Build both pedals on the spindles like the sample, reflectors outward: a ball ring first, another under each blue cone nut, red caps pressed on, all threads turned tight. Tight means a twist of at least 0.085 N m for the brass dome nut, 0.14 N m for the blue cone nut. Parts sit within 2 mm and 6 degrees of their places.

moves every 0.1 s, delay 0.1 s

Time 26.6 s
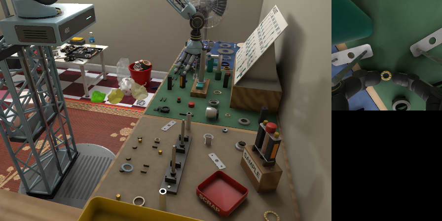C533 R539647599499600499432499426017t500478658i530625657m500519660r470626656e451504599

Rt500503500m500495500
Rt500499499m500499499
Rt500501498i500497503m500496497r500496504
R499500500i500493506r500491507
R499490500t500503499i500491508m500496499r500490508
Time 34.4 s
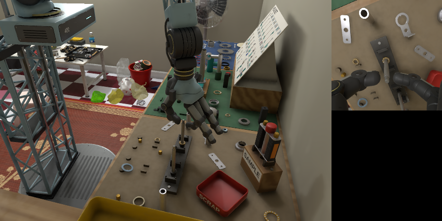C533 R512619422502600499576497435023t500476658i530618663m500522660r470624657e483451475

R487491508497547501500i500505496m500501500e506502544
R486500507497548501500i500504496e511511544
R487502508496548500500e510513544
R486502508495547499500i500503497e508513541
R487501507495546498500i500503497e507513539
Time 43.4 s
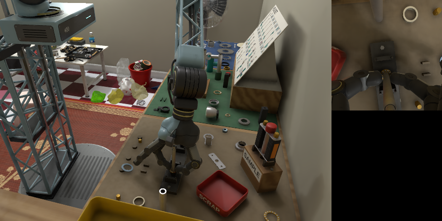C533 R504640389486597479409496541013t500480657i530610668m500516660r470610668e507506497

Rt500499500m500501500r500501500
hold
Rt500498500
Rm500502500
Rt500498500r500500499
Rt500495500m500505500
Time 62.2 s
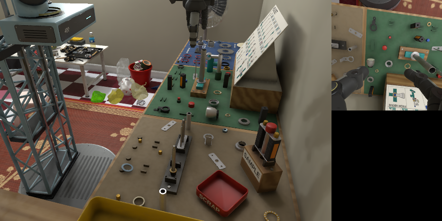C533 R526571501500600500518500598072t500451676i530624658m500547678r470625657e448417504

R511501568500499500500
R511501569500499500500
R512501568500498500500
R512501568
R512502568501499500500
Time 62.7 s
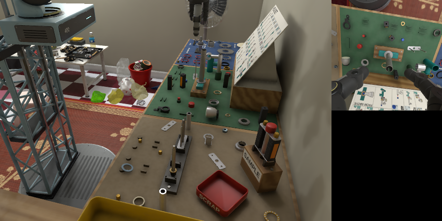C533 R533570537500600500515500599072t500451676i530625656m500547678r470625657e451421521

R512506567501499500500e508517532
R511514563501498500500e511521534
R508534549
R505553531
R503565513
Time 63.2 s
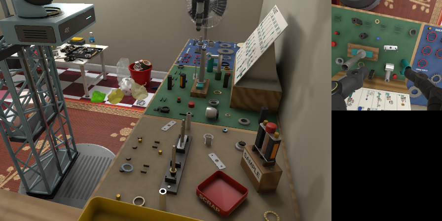C533 R538577570499600500513500599072t500451676i530625656m500547678r470625657e458432538

R501569503
R500566499
R500560497
R500545497
R499530498e509517507
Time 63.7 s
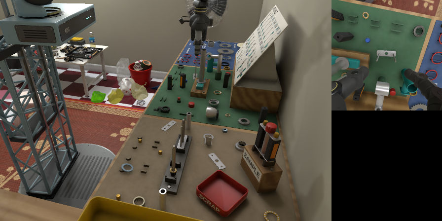C533 R539610574499600500513500599072t500451676i530625656m500547678r470625657e472452546

R499514498e502507505
R499505499500500499500e500501502
hold
R500501499
hold
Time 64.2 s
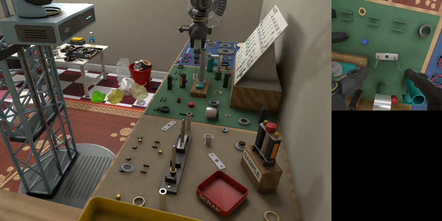C533 R539618574500600500513500599072t500451676i530625656m500547678r470625657e475456548

hold
R500508501
R500517502
R500524502
R501524501
R500520499
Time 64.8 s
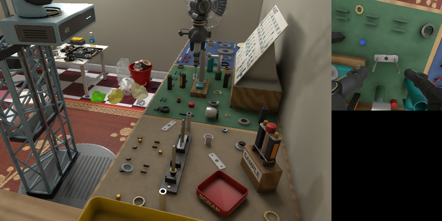C533 R539624574499600500513500599072t500451676i530625656m500547678r470625657e477461549

R500513500
R499507500
hold
hold
Rt500502498m500498498
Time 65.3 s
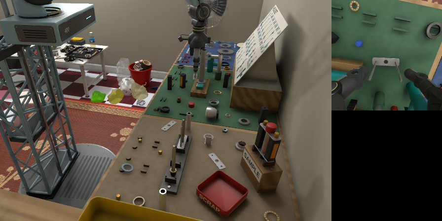C533 R539630574500600500513500599072t500451676i530625656m500547678r470625657e479465550

Rt500505493m500495493
Rt500505493m500495493
Rt500504493m500496493
Rt500504493m500496493
Rt500504493m500496492
Rt500502498m500500501
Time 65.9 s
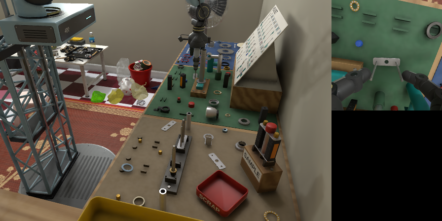C533 R539629574500600500513500599059t500457667i530625656m500540669r470625657e479465550

Rt500501504i500497502m500495502r500497502
Rt500504505i500493506m500489501r500493506
Rt500507503i500493506m500484497r500493506
Rt500509500i500492506m500487497r500492506
Rt500510496i500492506m500487494r500492506
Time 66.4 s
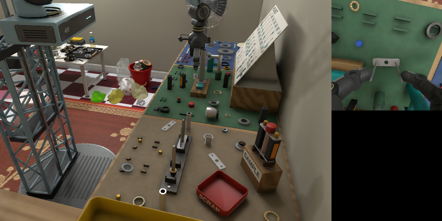C533 R539629574500600500513500599055t500458669i530620661m500537669r470620661e479465550

Ri500492506r500492506
Ri500492505r500492505
Ri500492505r500492505
R500499500i500492505r500492505
R500489500i500492505r500492505
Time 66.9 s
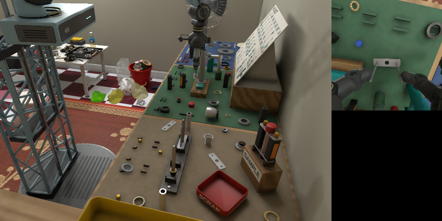C533 R539629574500600500513500599054t500459668i530609669m500537667r470609669e479465550

R500476500i500492505r500492504
R500457499
R500443499i500497501m500488497r500496502
R500434498r500496502e472457489
R498434494500503501500e469458488
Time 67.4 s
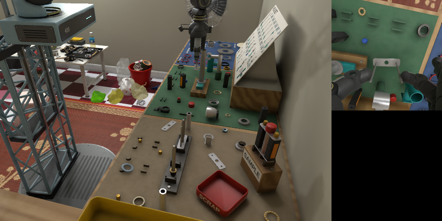C533 R539616574500600500512500599054t500459667i530598675m500537667r470598675e473453546

R492443477500512501500i500497501
R485458457500522501500
R480477442500529501500
R478493435499533501500
R477501433499534501500
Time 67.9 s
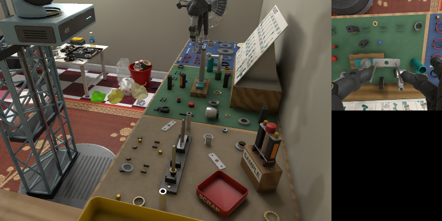C533 R533587558500600501539499592055t500459667i530595676m500537667r470595676e459433537

R477502433500534501500e489484484
R476501432500535501500e490486484
R477501432499535501500
R478501432499534501500
R480500432499534500500
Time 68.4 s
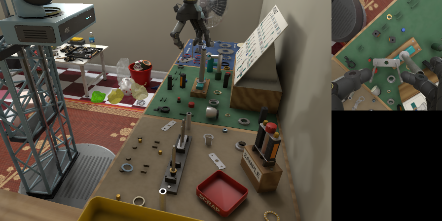C533 R521587523500600501587500550055t500459667i530595676m500537667r470595677e454425527

R481501431499535500500
R482501431499535501500
R484501431500534501500e504499481
R485501431500534500500
R487501431499535500500
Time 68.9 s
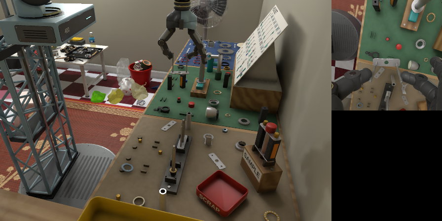C533 R512587490500600501600500494055t500459667i530595676m500537667r470595677e454422514

R488501430499535501500
R490501429499535501500
R491501429500535500500e517511479
R492501430500535500500
R494501430499535500500
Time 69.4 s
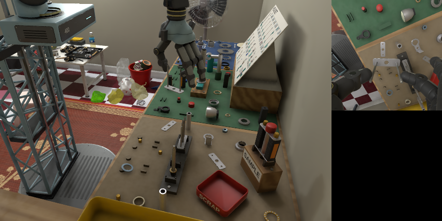C533 R506587454500600501576501435055t500459667i530595676m500537667r470595677e461426502

R495501429499535500500
R495501429499535500500
R495501429499535500500e523524474
R495502431499534500500e524527474
R495507439499530500500
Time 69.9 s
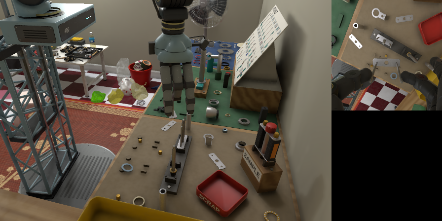C533 R502587412500600501514501401055t500459667i530595676m500537667r470594677e473436487

R496513449499525500500
R497518467499516500500
R499519484499508500500
R500513496
hold
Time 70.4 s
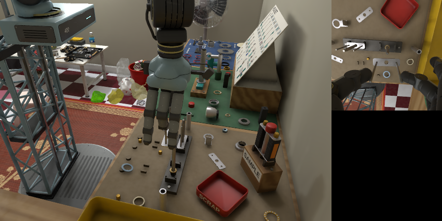C533 R501593390499600501475501403055t500459667i530595676m500537667r470595677e482450475

R499501501500500499500t500510497m500489498
hold
hold
R508503498500501501500
R514506497500502502500
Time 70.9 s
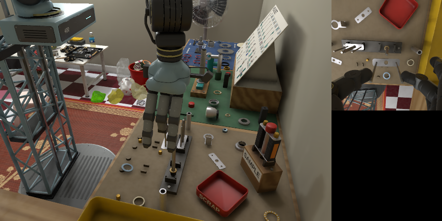C533 R501595390500600501475501403055t500460667i530595676m500538668r470595677e482450474

R512510497
R506511498
R501510499
R500510500e504507501
R500512501e505508501
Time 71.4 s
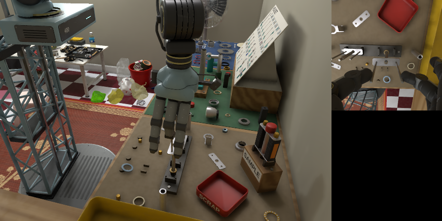C533 R505599388498600501473500404055t500460667i530595676m500538668r470595677e486455473

R500516501e505508498
R500523500e506511494
R500530500e507515491
R500534500
R500534500
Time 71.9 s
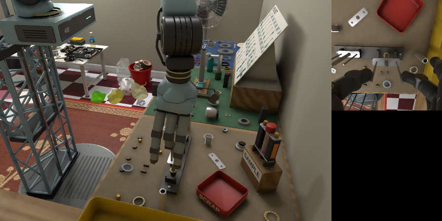C533 R505609388498600501473500404055t500460667i530595676m500538668r470595677e489462471

R500527500
R500519501
R499512500
R499509500
R500506500
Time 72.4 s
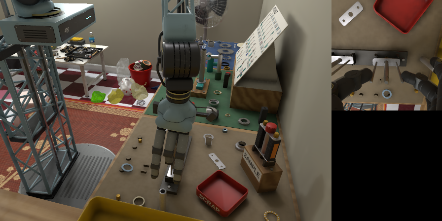C533 R505621389498600501473500404055t500460667i530595676m500538668r470595677e492469466

hold
hold
hold
Rt500504499m500493499
Rt500500501m500499500
Rt500499501m500500501
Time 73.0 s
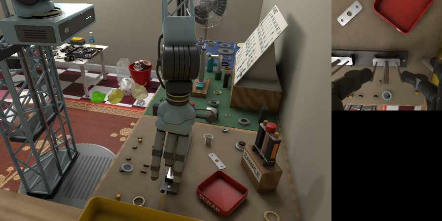C533 R505622389498600501473500404055t500460667i530595676m500538668r470595677e492470466

Rt500500501m500501502
Rt500500502m500501503
Rt500500503m500501504
Rm500501503
Rm500500501
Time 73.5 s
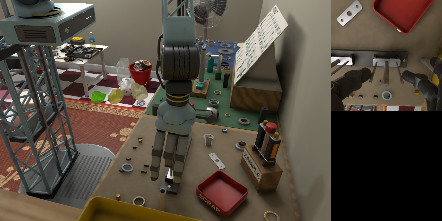C533 R505622389498600501473500404060t500458670i530595676m500541672r470595677e492470466

Rt500498503m500502503
R500500500t500498504m500502504
R500494500t500498503m500502503
R500484500t500498502i500515492m500501501r500515492
R503473504500499500500t500498500i500517491m500501500r500519489
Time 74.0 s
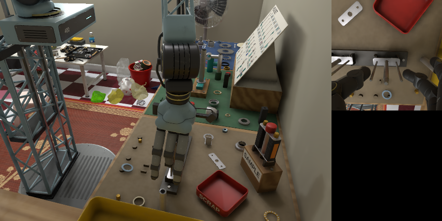C533 R505620388498600501473500404065t500455674i530595676m500543676r470595676e492469466

R508463512500495500500i500520488r500519489e492476524
R518469526500489500500t500502495i500519486m500498495r500519486e494477531
R530487542500482500500t500505490m500494489
R534503553500477500500t500509486m500491485
R531507560500476500500t500510487m500491489
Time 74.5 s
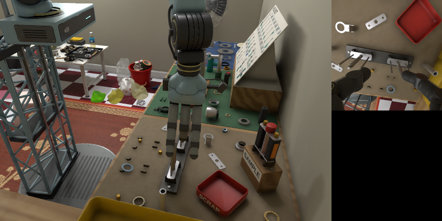C533 R514608402499600500492500400058t500457668i530623659m500539668r470623659e489459478

R521506563500476500500t500508492m500491495e495489534
R512506566501477499500t500505496m500490498e492486533
R503506567501478499500t500503499m500494499
R498505567500479500500t500503501m500495500
R495513558500482500500t500505502m500497500
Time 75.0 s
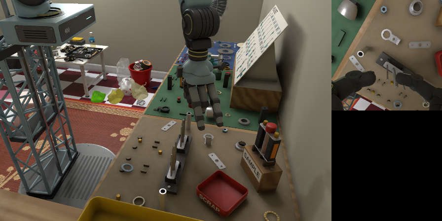C533 R522610435500600500535500406035t500468656i530624657m500526660r470624657e486452495

R496527543501487500500t500503501m500499500
R497534524501493500500t500504499i500498502m500497498r500497502
R499530509t500502500i500501500m500499500r500501500
R500519502t500499500m500499500r500501499
R500509499t500501499i500498502m500496499r500499501
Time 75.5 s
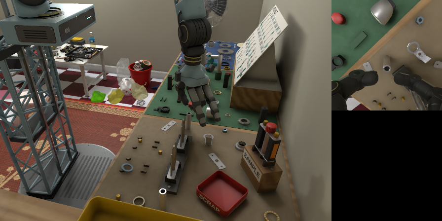C533 R520623452499600500550500413027t500472658i530625657m500523659r470623658e487454499

Rt500502500i500499500m500500501r500501499e501501501
Rt500502500m500498500r500500501
Ri500503497m500502501r500502499
Ri500503497
Ri500503497
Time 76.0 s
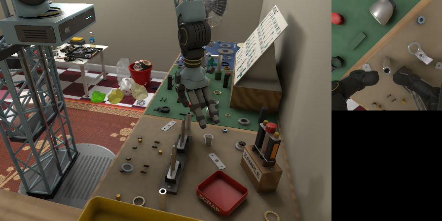C533 R520624451500600500549500413025t500474658i530620661m500522660r470625657e488455499

R500503500i500503497
R500513500i500503497
R500523499i500503497
R500526499
R501520499i500507494
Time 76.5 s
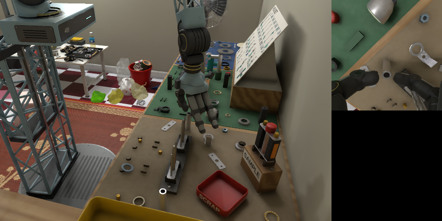C533 R520630451500600500549500413026t500474658i530618663m500523660r470623658e490459497

R500511500
hold
Ri500503497
R500501500t500502500m500498500
Rt500505500m500495500
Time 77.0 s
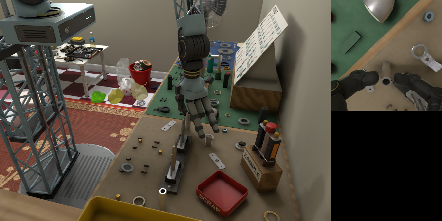C533 R520634451500600500549500413026t500474658i530624657m500523660r470623658e492462494

hold
Rt500504500m500495500
Rt500503500m500495500
Rt500498500m500495500
Rt500500499i500499501m500498499r500501499
Rt500502498i500494505m500496497r500498502
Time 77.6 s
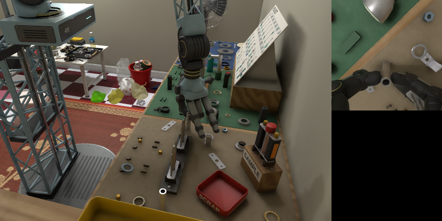C533 R521634451500600500549500413015t500478658i530625657m500517661r470623658e492462494

Rt500505498i500493506m500495496r500493505
Ri500492506r500491508
Rt500505498i500492506m500493497r500491507
Ri500492506r500494504
Ri500492505r500495503
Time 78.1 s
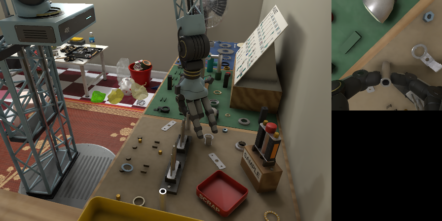C533 R521634451500600500549500413014t500479657i530616664m500516659r470613666e492462494

R500499500i500492505r500494504
R500490500t500505498i500492505r500493504
R500477500i500492505r500494504
R500459500i500492505
R499446499i500493504r500497502e475464523
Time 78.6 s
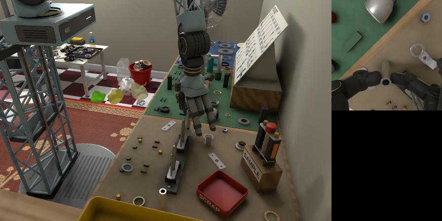C533 R521629451500600500549500413014t500479657i530604672m500516660r470604672e490459496

R498437494500498500500r500499500e470460521
R495439486500496501500e470462512
R489458465500492501500e479474488
R483480446500487501500i500499500r500497501e489487466
R481494439501486501500e496496456
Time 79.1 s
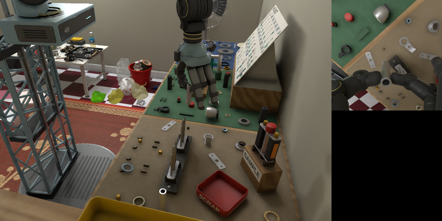C533 R518601444500600500555500416013t500479657i530597676m500516660r470602673e477440500

R482499445501487500500i500499500r500496502e497499458
R486501460500490500500i500498501r500496502e498500469
R492501473499493500500
R496501487
hold
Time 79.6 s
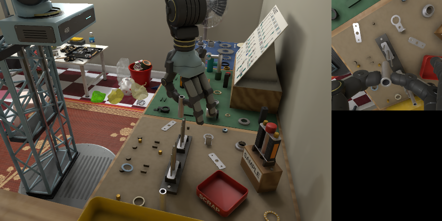C533 R511599420500600501571501430013t500479657i530595676m500516660r470597676e475440481

hold
hold
R505504505499500499500
R510507509
R508509509499500499500
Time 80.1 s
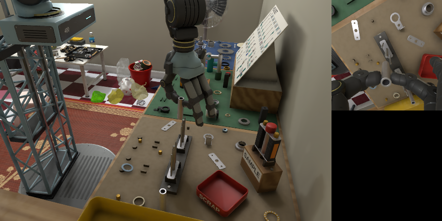C533 R510599419500600500571500430013t500479657i530594677m500516660r470596676e475440481

R504510504
R501511500
R500512500
R500515500
R500520500
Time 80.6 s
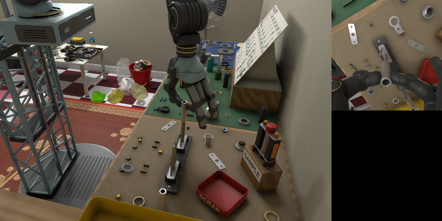C533 R513605422501600499571498430013t500479657i530594677m500516660r470596676e478443481

R500529500
R500535500
R500536500
R500531499e510518488
R499522500e507513492
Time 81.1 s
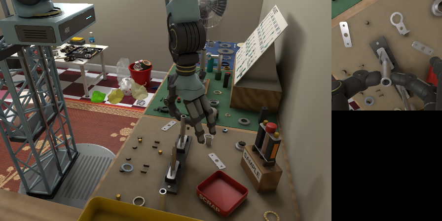C533 R513620422501600499571499430013t500479657i530594677m500516660r470596676e484452474

R499513500
R500506500
hold
hold
hold
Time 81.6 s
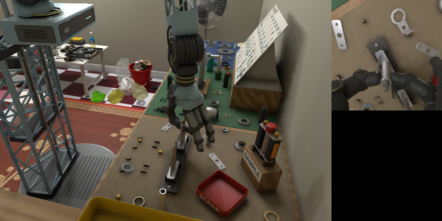C533 R513626422501600499571498430013t500479657i530594677m500516660r470596676e486456472

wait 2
Rt500502499m500496498
Rt500499500m500499500
Rm500501500
Rt500499500
Rt500499500m500501500
Rt500499500m500501500
Rt500498500m500502500
hold
Rt500497500m500502500
R500500500i500515492m500504500r500514492
R499493499t500499501i500517491r500517490
R499482498500499500500i500517490r500516490
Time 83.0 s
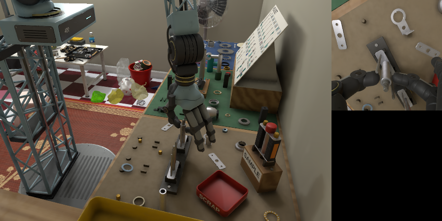C533 R513626422501600499571498430023t500475657i530601673m500521660r470602673e486456472

R497471490500494500500i500515490r500516489
R494464475500487500500i500512491r500512491
R489469457500480501500i500511491m500501500r500510492
R485484444500473501500e484494463
R484497438500469501500
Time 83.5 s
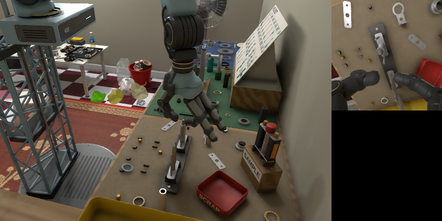C533 R510610409501600499585498448025t500475658i530622659m500523660r470623659e478447468

R483501435500468501500i500503497
R483501433500467501500
R482502431500466500500
R483508434500467500500e481516449
R485522446500473500500e488525455
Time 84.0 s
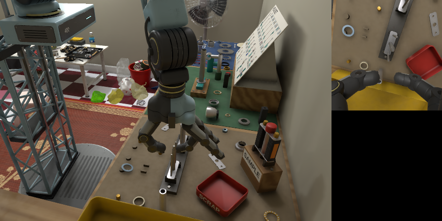C533 R501611374500600500600500507026t500475658i530622659m500524660r470624657e469451441

R490533463500481500500
R495533480499490500500
R498524492
R501513501
hold
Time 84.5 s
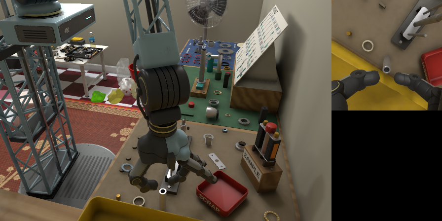C533 R497624360500600501595500531026t500475658i530622659m500524660r470624657e466464423

hold
hold
R500512500
R500524499
R499527499
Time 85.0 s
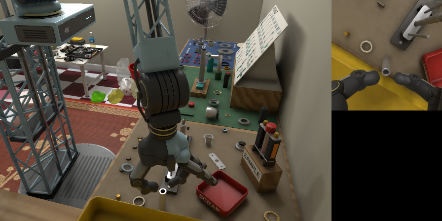C533 R497627360500600500595500530026t500475658i530622659m500524660r470624657e467465423

R499520500
R500510500
R500505500
hold
Rt500502500i500503498m500498500
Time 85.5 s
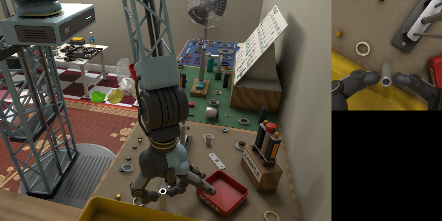C533 R497635360500600500595500530026t500475658i530622659m500524660r470624657e468472420

Rt500505500m500495500
Rm500495500
Rt500504500m500495500
Rt500503500m500495500
Rt500499499m500498499
